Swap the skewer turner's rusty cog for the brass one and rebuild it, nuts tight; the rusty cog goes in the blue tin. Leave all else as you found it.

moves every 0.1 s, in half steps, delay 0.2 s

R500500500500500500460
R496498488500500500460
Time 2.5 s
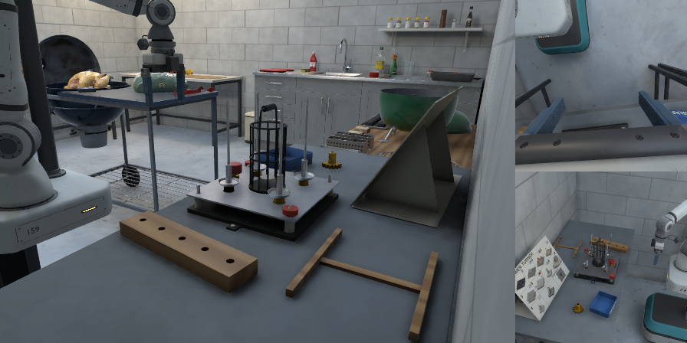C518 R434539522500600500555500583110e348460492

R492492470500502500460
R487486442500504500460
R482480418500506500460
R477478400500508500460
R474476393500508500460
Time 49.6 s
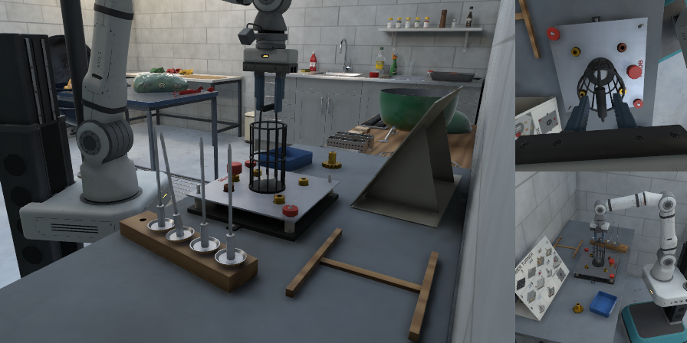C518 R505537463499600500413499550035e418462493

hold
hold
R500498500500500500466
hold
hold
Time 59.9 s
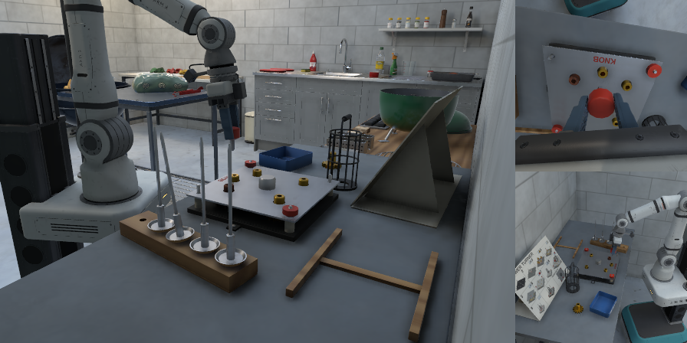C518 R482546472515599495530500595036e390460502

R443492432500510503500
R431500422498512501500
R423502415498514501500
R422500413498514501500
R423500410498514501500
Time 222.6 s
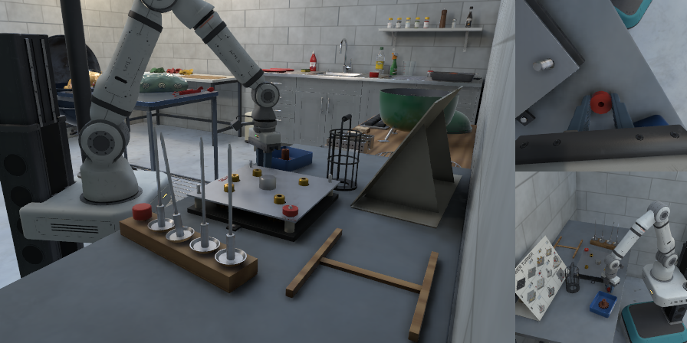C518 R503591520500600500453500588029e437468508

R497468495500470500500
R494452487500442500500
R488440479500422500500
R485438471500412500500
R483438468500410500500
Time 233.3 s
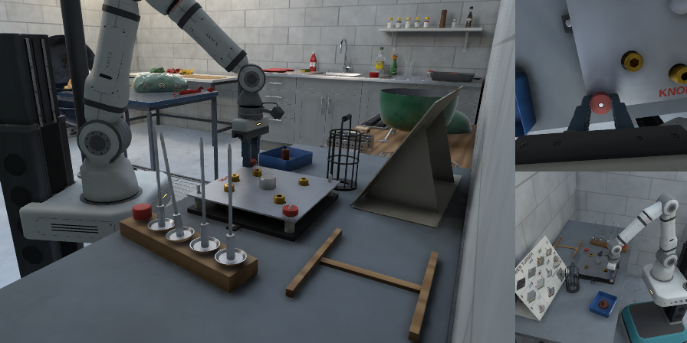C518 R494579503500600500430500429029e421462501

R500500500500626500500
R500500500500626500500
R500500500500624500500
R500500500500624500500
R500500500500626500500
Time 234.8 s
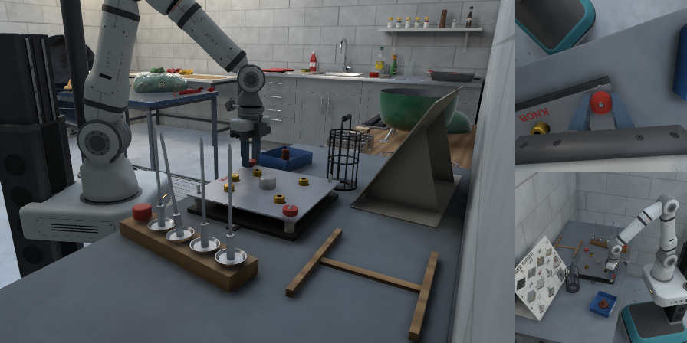C518 R494579503500600500589500546029e421462501

R500500500500624500500
R500500500501624502500
R500500500500626500500
R500500500500622500500
R500500500501608502500
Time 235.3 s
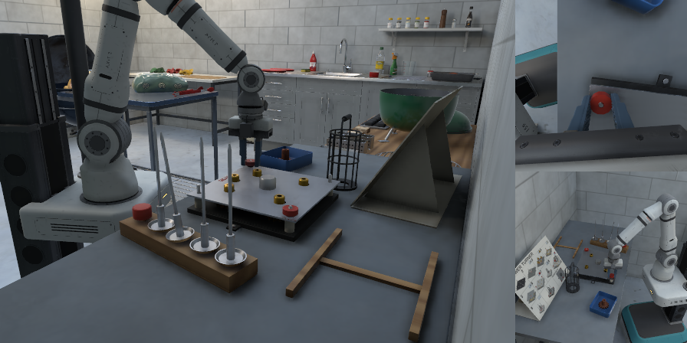C518 R494579503500600500580500440029e421462501

R500500500500586500500
R500500500500552500500
R500500500501520502510
hold
hold
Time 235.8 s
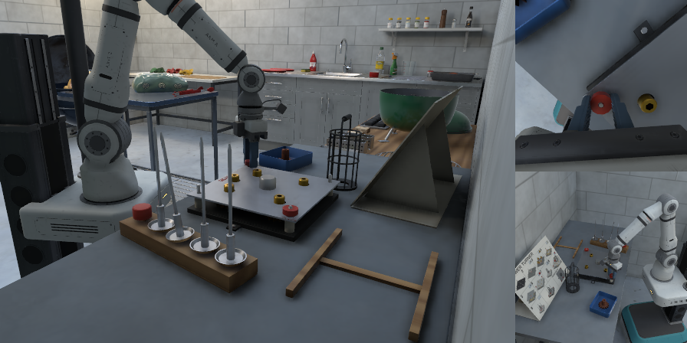C518 R494579503500600500540500408029e421462501

hold
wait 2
R500498500500468500500
R500498500500432500500
R500500500500402500500
R500500500500386500500
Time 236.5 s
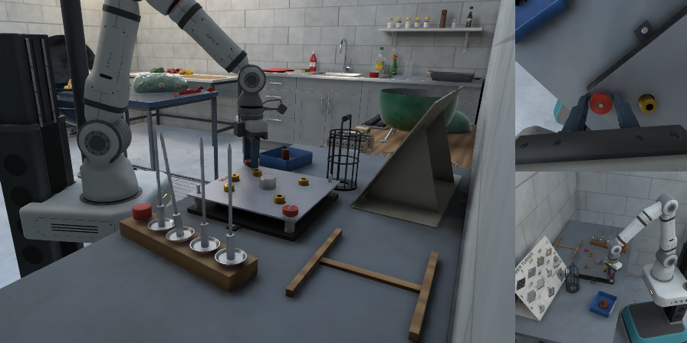C518 R494579503500600500554500416039e421462501

R500500500500378500500
R498500501502376499500
R498500501502374499500
R500500500500374500500
R502500499500376500500
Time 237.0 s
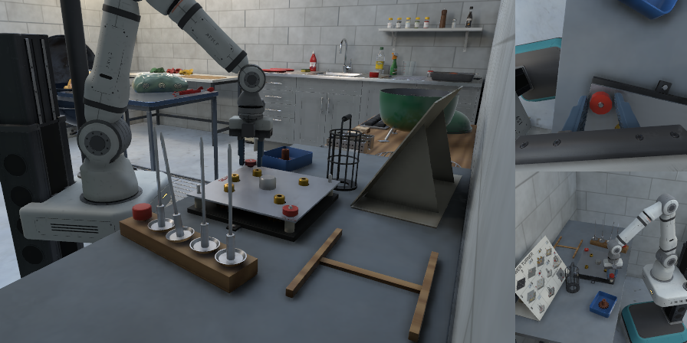C518 R494579503500600500600500503039e421462501

R500500500500376500500
R500498500500376500500
R500498500500374500500
R500500500500374500500
R500500500500376500500
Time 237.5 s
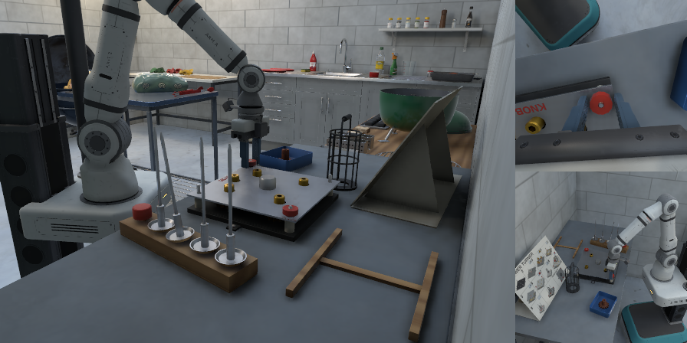C518 R494579503500600500541500591039e421462501

R500500500500376500500
R500500500500376500500
R500500500500374500500
R500500500500374500500
R500500500500376500500
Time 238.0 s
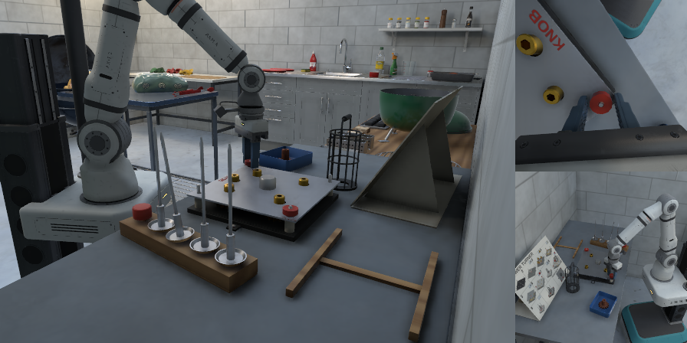C518 R494579503500600500436500577039e421462501

R500500500500376500500
R500498500500376500500
R500498500500374500500
R500500500500374500500
R500500500500378500500
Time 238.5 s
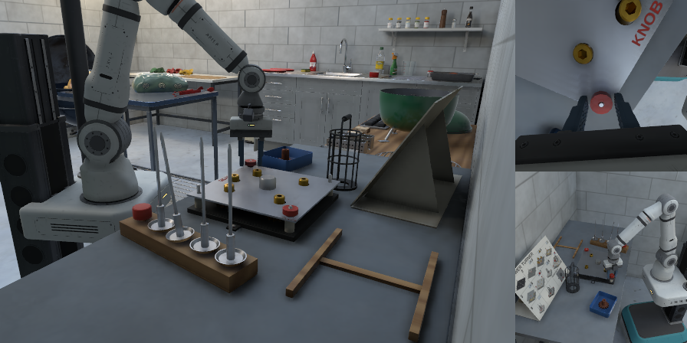C518 R494579503500600500403500476039e421462501

R500500500500394500500
R500500500502414499500
R500500500502448499500
R499500498500480500461
hold
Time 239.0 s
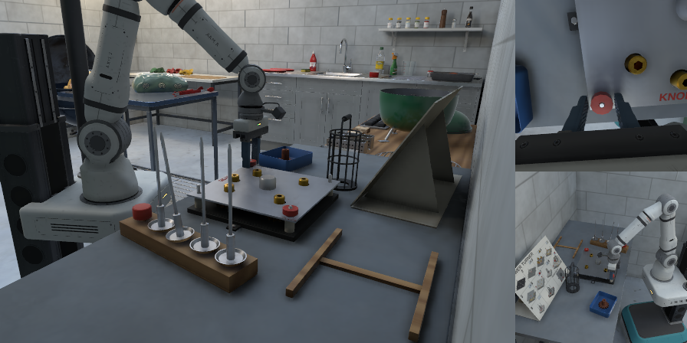C518 R494579503500600500463500407039e421462501

hold
hold
hold
hold
hold
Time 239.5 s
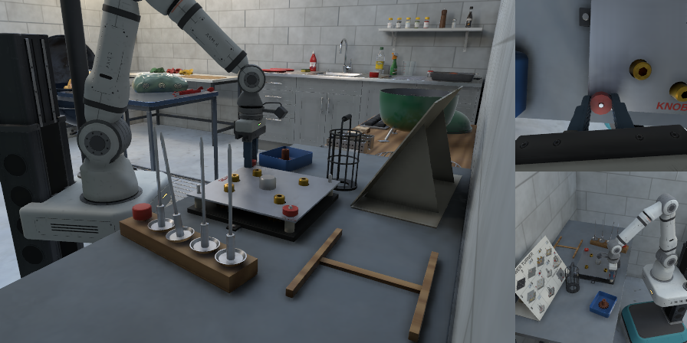C518 R494579503500600500464500407029e421462501

hold
R500500500500532500500
R500500500500568500500
R500500500500598500500
R500500500500614500500
R500500500500622500500
R500500500500626500500
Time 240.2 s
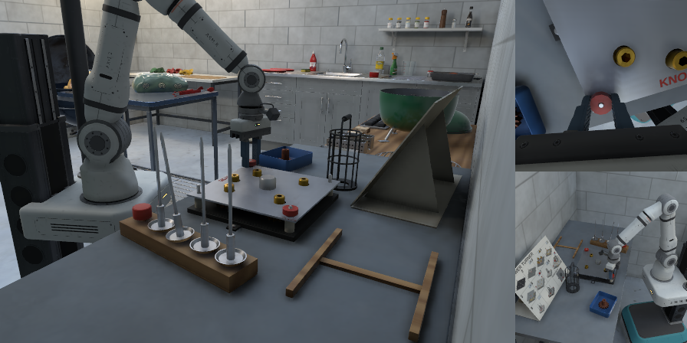C518 R494579503500600500411500455029e421462501

R500500500500626500500
R500500500500624500500
R501500502500624500500
R501500502500626500500
R501500502500626500500
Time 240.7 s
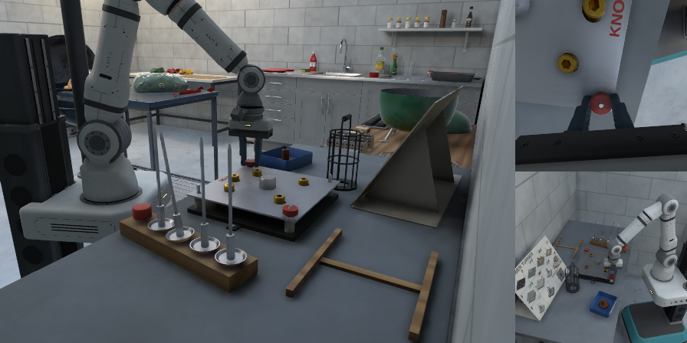C518 R494579503500600500414500551029e421462501

R501500502500624500500
R501500502500624500500
R500500500500626500500
R500500500500626500500
R500500500500626500500
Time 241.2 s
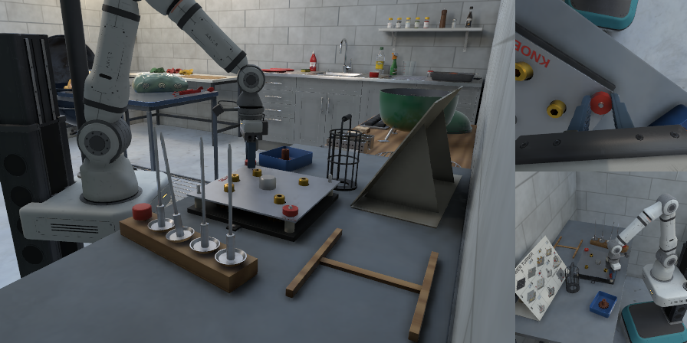C518 R494579503500600500520500598029e421462501

R500500500500624500500
R500500500500624500500
R500500500500626500500
R500500500500626500500
R500500500500624500500
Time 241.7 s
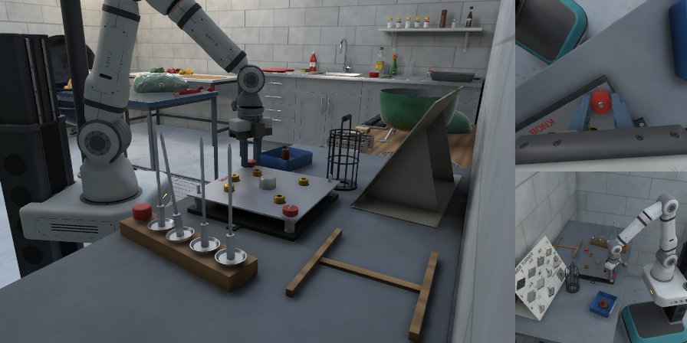C518 R494579503500600500597500525029e421462501

R500500500500624500500
R500500500500626500500
R500500500500622500500
R500500500500608500500
R500500500500586500500
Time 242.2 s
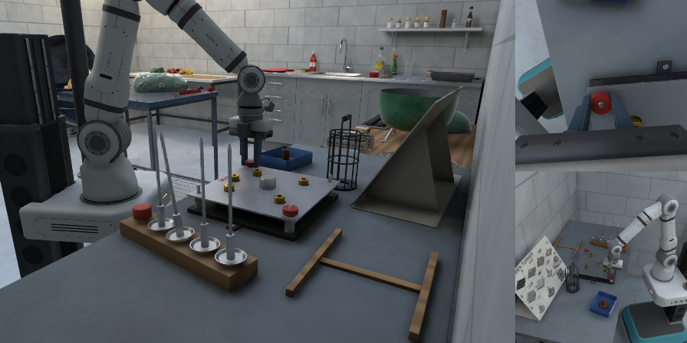C518 R494579503500600500574500432029e421462501

R500500500500552500500
R500500500500520500510
hold
hold
hold
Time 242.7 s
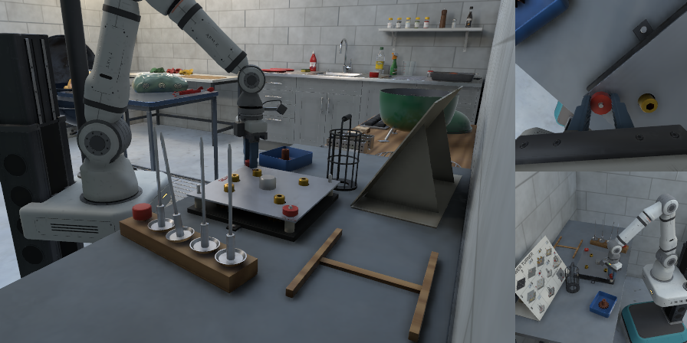C518 R494579503500600500540500409038e421462501

hold
hold
R500500500500468500500
R500498500500432500500
R500498500500402500500
R500500500500386500500
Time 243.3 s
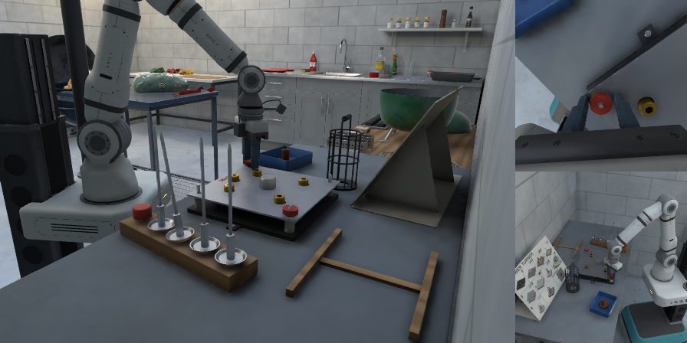C518 R494579503500600500560500420039e421462501

R500500500500378500500
R500500500501376502500
R500500500501376502500
R500500500500374500500
R500500500500374500500
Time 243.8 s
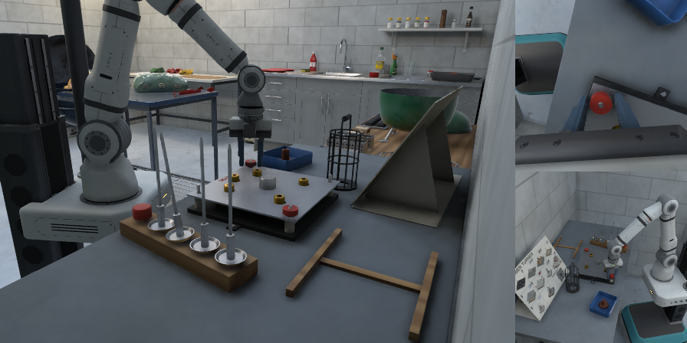C518 R494579503500600500599500514039e422462501

R498498501500376500500
R500500500500376500500
R500500500500374500500
R500500500500374500500
R500500500501376502500
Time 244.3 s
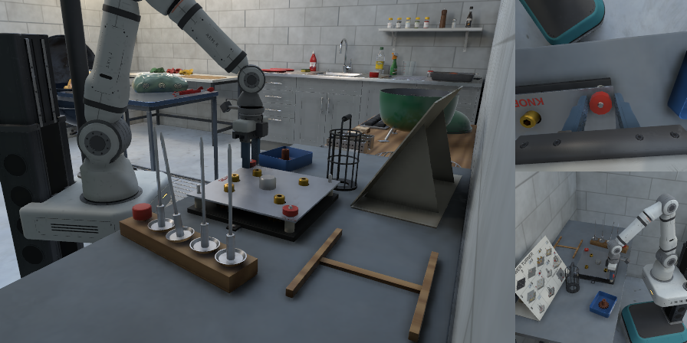C518 R494579503500600500519500598039e421462501

R500500500501376502500
R500500500500376500500
R500498500500374500500
R500498500500374500500
R500500500500376500500
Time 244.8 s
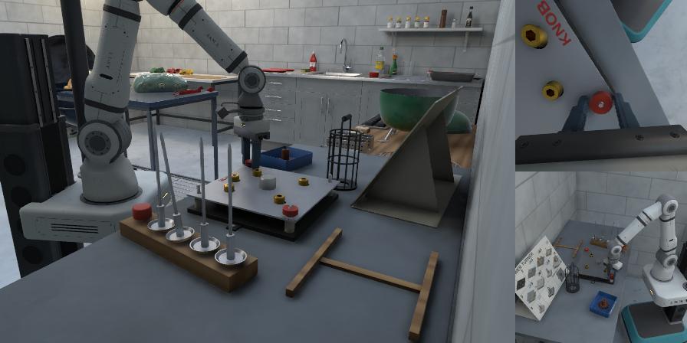C518 R494579503500600500428500569039e421462501

R500500500500376500500
R500500500502376499500
R500500500502376499500
R499500498500374500500
R500498500500378500500
